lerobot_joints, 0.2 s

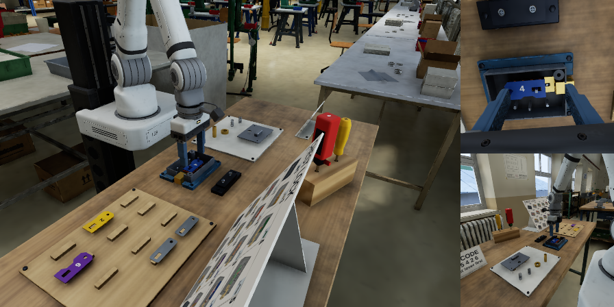R joints 25 19 127 0 33 -25, 426 -168 63, 0 0 -100, -1 -100 0, 69. Torso joints 508. Base. Camera 843 -729 490, -40 75 -52, 87 48 2
{"j1.pos": 24.8, "j2.pos": 19.3, "j3.pos": 127.4, "j4.pos": 0.5, "j5.pos": 33.1, "j6.pos": -24.8, "grip.pos": 63, "t1.pos": 508.1, "forward.pos": 0.0, "left.pos": 0.0, "turn_left.pos": 0.0}

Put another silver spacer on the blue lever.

{"j1.pos": 29.0, "j2.pos": 24.5, "j3.pos": 117.8, "j4.pos": 0.3, "j5.pos": 37.6, "j6.pos": -28.8, "grip.pos": 63, "t1.pos": 508.1, "forward.pos": 0.0, "left.pos": 0.0, "turn_left.pos": 0.0}
